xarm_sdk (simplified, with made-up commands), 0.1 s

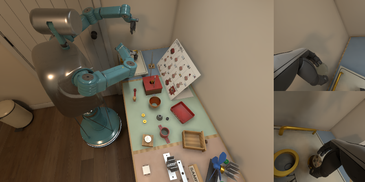R 561 93 834, 0 0 -100, 100 5 0, 55, tips 15 13 125, 21 82 126, 4 83 125. L 643 169 1068, 0 0 -100, -77 -64 0, 42, tips 15 -18 124, 21 -75 126, 5 -75 125. Base. Camera 50 -730 1666, 32 49 -81, 80 -59 -4
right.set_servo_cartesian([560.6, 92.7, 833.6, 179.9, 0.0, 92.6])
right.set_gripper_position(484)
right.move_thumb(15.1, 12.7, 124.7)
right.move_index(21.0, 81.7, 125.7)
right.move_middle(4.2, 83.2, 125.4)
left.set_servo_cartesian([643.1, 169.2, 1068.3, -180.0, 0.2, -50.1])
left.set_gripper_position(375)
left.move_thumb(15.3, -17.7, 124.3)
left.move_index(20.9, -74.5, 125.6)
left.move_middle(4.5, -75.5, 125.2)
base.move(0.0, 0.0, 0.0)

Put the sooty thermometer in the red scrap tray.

right.set_servo_cartesian([560.3, 92.6, 830.8, 179.8, -0.1, 92.6])
right.set_gripper_position(389)
right.move_thumb(15.1, 11.7, 124.7)
right.move_index(21.0, 80.7, 125.7)
right.move_middle(4.2, 81.2, 125.4)
left.set_servo_cartesian([642.9, 169.2, 1068.3, -180.0, 0.1, -50.1])
left.set_gripper_position(246)
left.move_thumb(15.5, -28.8, 122.5)
left.move_index(21.2, -67.1, 124.5)
left.move_middle(4.0, -71.2, 124.2)
base.move(0.0, -0.3, 0.0)
